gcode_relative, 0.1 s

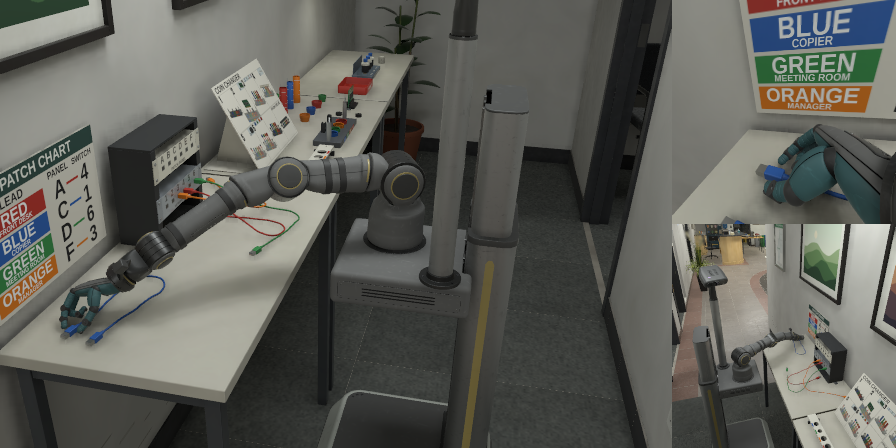R 638 451 15, 11 72 -68, 99 -15 0, 15, tips 12 20 104, 13 59 105, 5 37 62. Base. Camera -102 1437 797, 19 -88 -44, -98 -22 2

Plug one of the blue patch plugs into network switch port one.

G91 G1 X0.3 Y-0.1 Z-0.2 A0.0 B0.0 C0.0 S14.5
